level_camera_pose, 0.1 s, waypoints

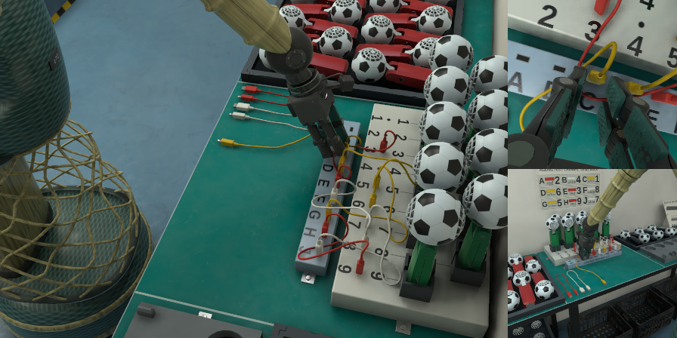R 123 826 847, 39 91 -11, -27 -1 -96, 25. Camera 889, -4 73 69, 100 5 0
R531707462539591489473499404025

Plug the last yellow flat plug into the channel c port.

R530706462539591488473499404029
